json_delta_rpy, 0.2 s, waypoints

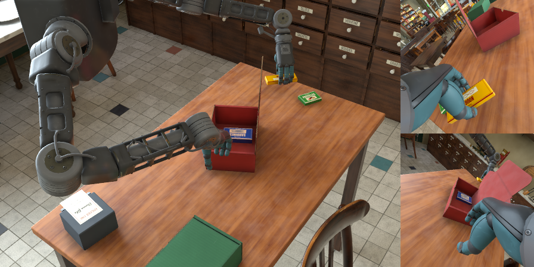R 434 -228 954, 1 0 -100, 24 97 0, 52, tips 15 14 124, 21 81 125, 4 80 125, -13 81 121. L 615 342 866, -1 1 -100, -25 97 1, 39, tips 15 -17 124, 21 -71 125, 4 -71 125, -13 -70 122. Base. Camera 597 -1230 1914, -15 75 -65, 99 16 -5

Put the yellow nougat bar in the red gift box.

{"right": {"position": {"x": 0.0, "y": 0.0, "z": -0.1}, "thumb": {"thumb_x": 0.1, "thumb_y": -0.3, "thumb_z": 0.0}, "index": {"index_x": 0.0, "index_y": -0.2, "index_z": 0.0}, "middle": {"middle_x": 0.0, "middle_y": 0.1, "middle_z": 0.0}, "ring": {"ring_x": 0.0, "ring_y": 0.2, "ring_z": 0.0}}, "left": {"position": {"x": -32.0, "y": 0.1, "z": 35.8}, "rotation": {"roll": 0.0, "pitch": 0.0, "yaw": -1.3}, "grip": 0.25, "thumb": {"thumb_x": -0.3, "thumb_y": -14.3, "thumb_z": -2.1}, "index": {"index_x": -0.2, "index_y": 8.5, "index_z": -1.7}, "middle": {"middle_x": 0.1, "middle_y": 3.7, "middle_z": -0.9}, "ring": {"ring_x": 0.2, "ring_y": 2.5, "ring_z": -0.4}}}
